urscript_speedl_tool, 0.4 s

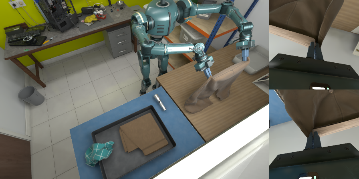R 461 667 520, 48 70 -53, 82 -15 56, 3. L 747 656 658, 13 69 -71, 94 14 31, 4. Base. Camera 1021, -4 84 54, 100 4 0

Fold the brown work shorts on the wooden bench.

speedl(in_tool([0.217, 0.000, 0.001, -0.01, 0.38, 0.09]), a=5) # right
rq_move(255) # right
speedl(in_tool([0.214, 0.001, -0.001, 0.01, 0.37, -0.06]), a=5) # left
rq_move(255) # left
set_base([0.000, 0.000, 0.000])
